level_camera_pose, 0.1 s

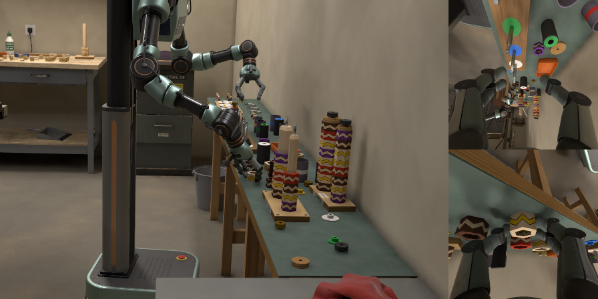R 125 570 1960, 43 82 38, -66 0 75, 37, tips 0 -28 145, 12 27 146, -12 27 147. L 133 399 2579, 4 82 -57, 100 0 8, 55, tips 0 37 145, 12 -35 146, -12 -35 146. Base. Camera 594, 1 24 97, 100 -5 0
R531643740543582538434500575037t500500500i500500500m500500500 L533600895504582443600500508055t500500500i500500500m500500500 B500500500

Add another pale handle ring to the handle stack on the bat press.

R531643740543582538434500575019t500526490i500480494m500480493
